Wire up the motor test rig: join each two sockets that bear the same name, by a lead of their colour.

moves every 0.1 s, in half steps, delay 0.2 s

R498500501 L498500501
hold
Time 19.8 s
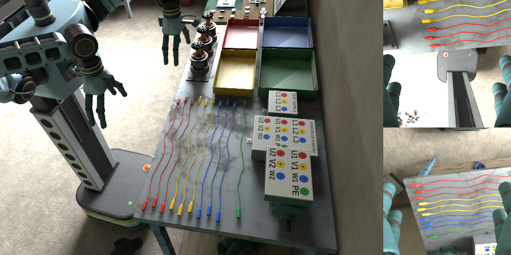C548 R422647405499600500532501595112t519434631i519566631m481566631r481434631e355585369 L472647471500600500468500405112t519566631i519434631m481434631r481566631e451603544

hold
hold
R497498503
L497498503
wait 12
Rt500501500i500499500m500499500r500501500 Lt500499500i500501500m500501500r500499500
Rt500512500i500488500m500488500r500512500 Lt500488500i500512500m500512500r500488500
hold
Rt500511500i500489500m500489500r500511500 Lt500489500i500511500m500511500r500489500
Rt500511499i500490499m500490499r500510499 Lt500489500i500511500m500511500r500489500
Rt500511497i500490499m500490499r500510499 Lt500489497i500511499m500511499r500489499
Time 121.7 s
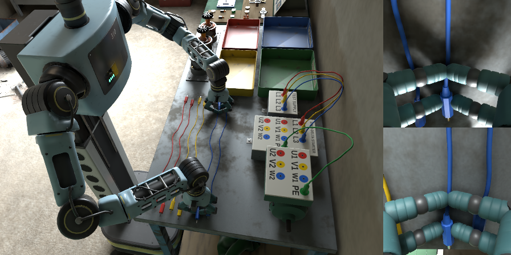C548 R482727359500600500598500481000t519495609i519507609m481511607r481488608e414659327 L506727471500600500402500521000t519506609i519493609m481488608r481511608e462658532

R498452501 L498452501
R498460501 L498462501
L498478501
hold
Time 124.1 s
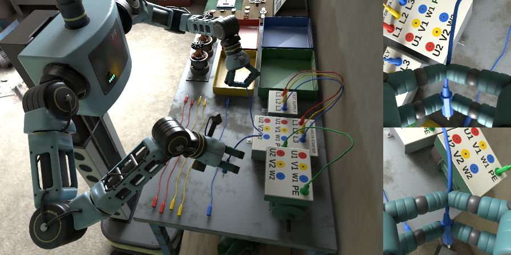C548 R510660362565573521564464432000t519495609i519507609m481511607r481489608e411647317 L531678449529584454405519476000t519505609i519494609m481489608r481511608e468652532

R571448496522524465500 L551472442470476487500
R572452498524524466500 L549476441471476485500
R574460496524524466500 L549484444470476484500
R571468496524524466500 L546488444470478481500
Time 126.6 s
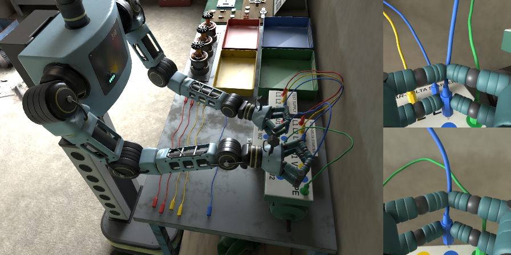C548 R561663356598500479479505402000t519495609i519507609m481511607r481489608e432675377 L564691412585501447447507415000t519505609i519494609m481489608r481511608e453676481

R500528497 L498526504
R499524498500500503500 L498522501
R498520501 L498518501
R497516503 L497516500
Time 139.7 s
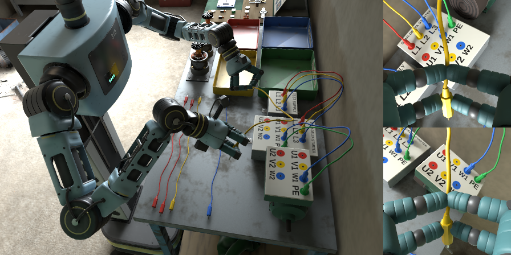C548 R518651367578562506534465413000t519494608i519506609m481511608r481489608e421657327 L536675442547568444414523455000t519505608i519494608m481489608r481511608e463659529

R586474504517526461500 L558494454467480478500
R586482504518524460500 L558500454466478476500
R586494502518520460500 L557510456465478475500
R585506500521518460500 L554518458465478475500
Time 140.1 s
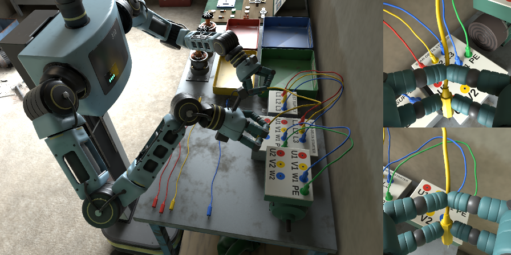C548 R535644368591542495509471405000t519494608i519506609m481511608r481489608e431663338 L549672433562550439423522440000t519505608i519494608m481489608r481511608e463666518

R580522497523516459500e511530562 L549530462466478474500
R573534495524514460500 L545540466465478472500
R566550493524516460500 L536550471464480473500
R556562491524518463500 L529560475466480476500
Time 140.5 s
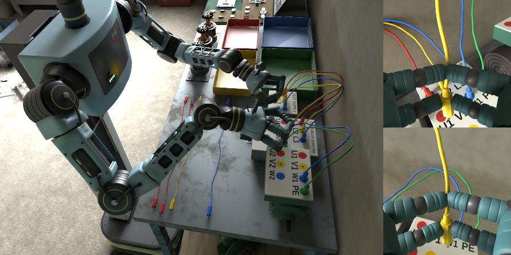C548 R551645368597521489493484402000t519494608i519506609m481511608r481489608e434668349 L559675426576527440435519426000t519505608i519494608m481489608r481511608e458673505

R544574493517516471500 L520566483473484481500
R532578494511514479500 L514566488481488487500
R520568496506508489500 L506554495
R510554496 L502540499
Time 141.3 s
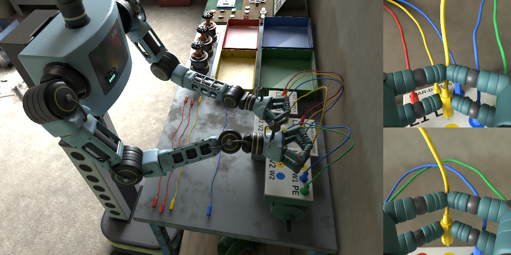C548 R563663365598501479479502402000t519494608i519506608m481511608r481489608e433674371 L566691422585503447447510416000t519505608i519494608m481489608r481511608e454676490

hold
R498512501499500498500e501500504 L496510501499500498500
R497522500 L493522501
R497528500 L494526500
R497524500499500498500 L497522500499500498500
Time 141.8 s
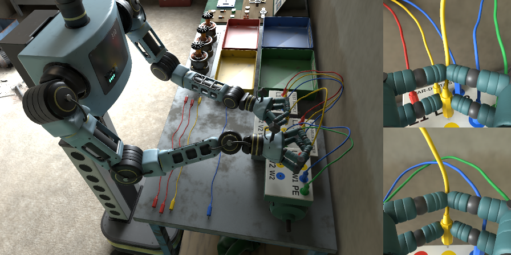C548 R563664365598501479479502402000t519494608i519506609m481511608r481489608e433674372 L566692422585502447447510416000t519505608i519494608m481489608r481511608e455676490

R498520501 L498518501
R498518501 L498518501
R498514501 L497514500
R497512500 L497512500
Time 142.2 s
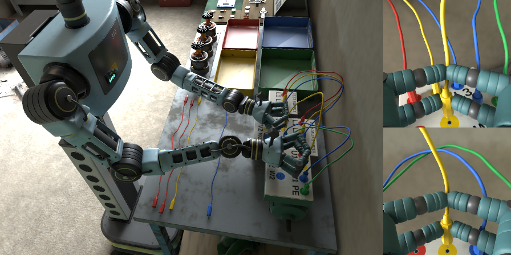C548 R563668365598500479479502402000t519494608i519506609m481511608r481489608e433675375 L566696422585501447447510416000t519505608i519494608m481489608r481511608e455676489

hold
hold
hold
hold
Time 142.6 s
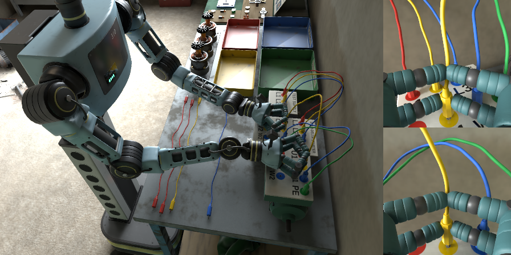C548 R563670366598500479479501402000t519494608i519506609m481511608r481489608e433675377 L566698422585501447447510416000t519505608i519494608m481488608r481511608e456676489

R500508497t500513488i500481480m500480480r500520482 L500510500t500487488i500519481m500520482r500481482
R500514497t500516483i500477471m500476472r500524474 L500514500t500484483i500523473m500524474r500477474
R502520499 L502520499t500483483i500523472m500524473
R503522497t500516483i500477471m500476472r500523474 L502520499r500477474
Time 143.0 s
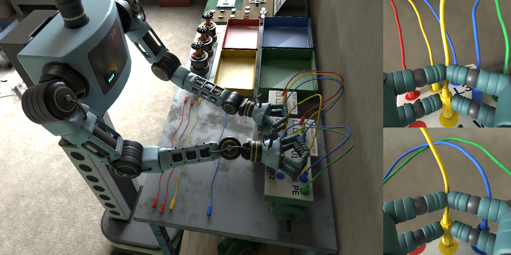C548 R563670365598500479479501402000t519495608i519506608m481511608r481489608e433675377 L566698422585501447447510416000t519505608i519494608m481489608r481511608e456676489

R503524497m500477473e505498524 L502524499
R506528498r500523474e504498523 L504528499
Re502500517 Li500523472
L504526499
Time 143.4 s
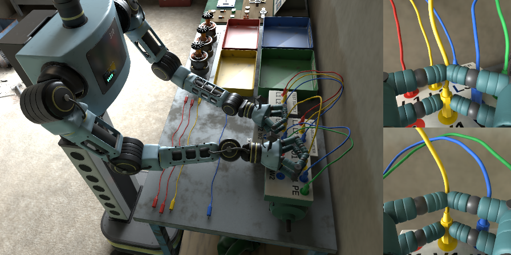C548 R563673365598500479479501402000t519495608i519506608m481509608r481490607e434674380 L566699422585500447447510416000t519504608i519495608m481489608r481510607e458675487

hold
hold
R507508496 L504510499
R506502498 L504502499t500484483r500478475
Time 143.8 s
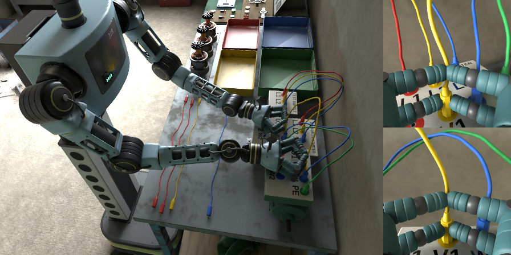C548 R563673365598500479479501402000t519495608i519506608m481510608r481490607e434674380 L566700422585501447447510416000t519504608i519495608m481489608r481510607e458675487

R506500498t500511489i500482481m500482482r500518483 Lt500490489i500517482m500519482r500483483
Rt500498497i500497494m500495495r500505495 L504502499t500502497i500502494m500506494r500495495
Rt500489501i500510500m500507501r500493501 Lt500512501i500489501m500494501r500507502
Rt500487502i500513501m500509502r500491502 Lt500514502i500486502m500493501r500508502
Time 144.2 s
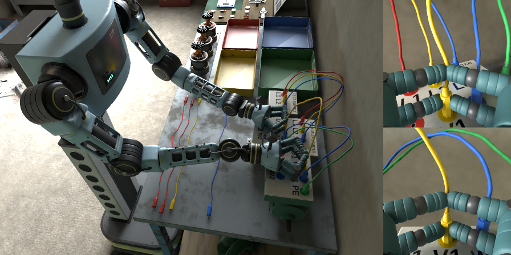C548 R563673365598501479479501402000t519494608i519506608m481510607r481490607e433675378 L566700422585502447447510416000t519505608i519495608m481489608r481510607e457675488

Rm500509503r500491503 Lt500513503i500486503m500492502r500508503
Rt500496501i500506501m500507502 Lt500505501i500493501m500495501
Rr500498501 Li500498500m500498500r500502500
R495496497m500504502r500501500 L493496501t500498500i500501500m500501500r500500499
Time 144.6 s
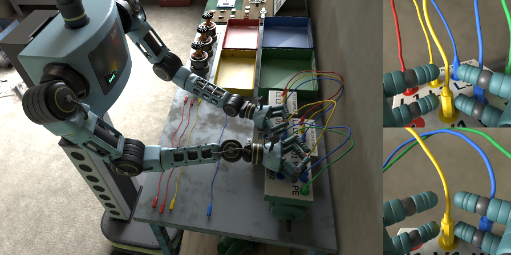C548 R564674366598501479479501402017t519483609i519516608m481516608r481483608e433675379 L567701422585502447447510416018t519518609i519483609m481483609r481517609e457675488

R486494499r500501500 L487494506m500501500
R474490504e480510483 L478490511r500499500
R454480517498500501500m500500501e461516470 L468482518504500502500
R436474530497498503500m500498500e449520463 L459474520510502505500
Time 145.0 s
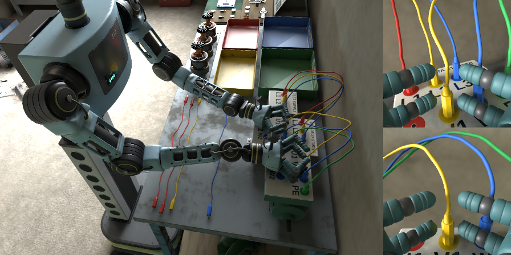C548 R563673365598500479479502402020t519482609i519518609m481520609r481482609e431675378 L566700422585501447447510416020t519518609i519482609m481482609r481519609e455676489

R428474533492496509500 L452474524521502511500
R427482532489494515500m500498499 L447478528531500518500
R429492525486494520500 L441484533538498522500
R426498519486496523500 L436488540541498525500e447508530
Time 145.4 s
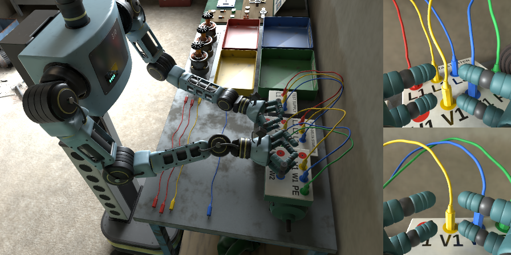C548 R554670369598502480480499402020t519482609i519518609m481519610r481482609e424678373 L560697425584507447446513417020t519518609i519482609m481482609r481518609e449678494

R424504513486498526500 L429492546539502527500
R420510509484498527500e454498450 L424498553538506528500
R417516506484496530500 L418504556536510529500
R418520500484494530500 L415508558536514529500
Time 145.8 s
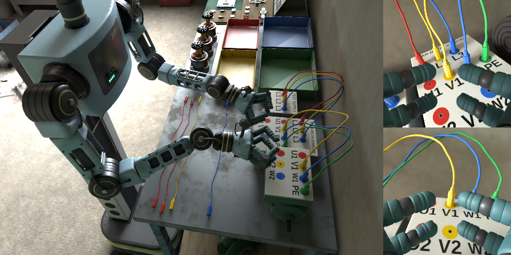C548 R540669372597514481483487402020t519482609i519518609m481518609r481482609e414679362 L547696433581534452443525422020t519518609i519482609m481482609r481518609e438680502

R418524497485490532500 L414510559535520528500
R418528495485488534500 L414512559532524528500
R417530493485486534500e455474436 L414516559531528526500
R418534492486482536500 L414518559531530526500
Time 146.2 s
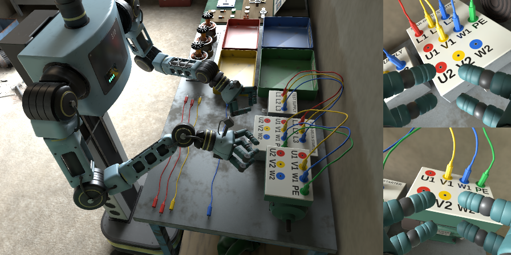C548 R526673373594530483491475404020t519482609i519518609m481518609r481482609e405677353 L533697443569557455432529433020t519518609i519482609m481482609r481518609e435677516

R419536489486478536500 L417520560530532525500
R419538489488474537500 L418522558530532522500
R420538488488472537500 L421522556528532520500
R424540489488470537500 L424522553527530519500
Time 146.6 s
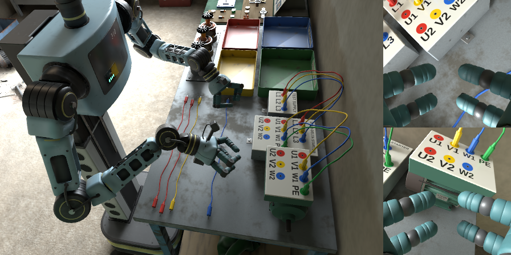C548 R513679372589545489505468406020t519482609i519518609m481518609r481482609e399673344 L519700452554572456419529449020t519518609i519482609m481482609r481518609e434671527

R427540489488468535500e474432425 L432522549524528519500
R430540490488468535500 L435522547523526517500
R433538490488466535500 L439522543524526516500
R434538491488466535500 L441522541523524514500
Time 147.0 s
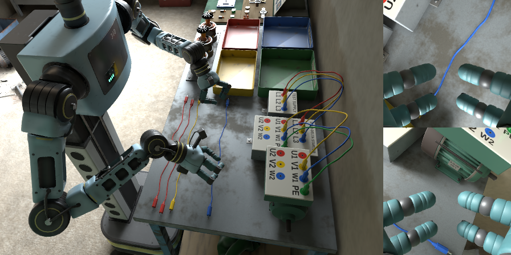C548 R498687370577564501531464412020t519482609i519518609m481518609r481482609e392660328 L504705462536585461408525471020t519518609i519482609m481482609r481518609e433661540

R435536493489464533500 L445520537522522513500
R437536494488464532500 L447520536521520511500
R438536496488464532500 L450518533521520511500
R436538497485466532500 L450518533521520511500
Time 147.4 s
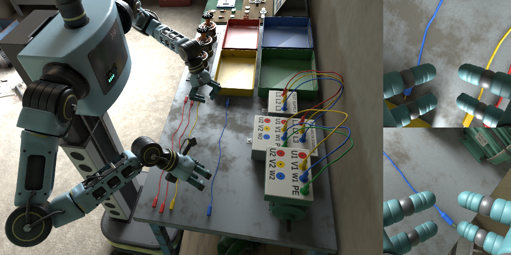C548 R488693369564577508552465422020t519482609i519518609m481518609r481482609e390651321 L495708468525591467403521486020t519518609i519482609m481482609r481518609e433656545

R438538499485466532500 L453518531521518511500
R436538500485466532500 L454518530519518510500
R438538502485466532500 L457518527519516510500
R436538503485466532500 L459518526519516510500
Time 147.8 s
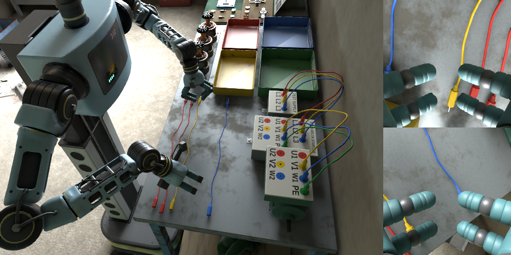C548 R476701368544589513575472440020t519482609i519518609m481518609r481482609e391642315 L485712474514596477401515501020t519518609i519482609m481482609r481518609e433651549

R436538506484466533500 L462518523519514510500
R436540508484468533500 L462516520519514510500
R435540511482468531500 L463516519518514508500
R433542511482470531500 L465516517518512508500
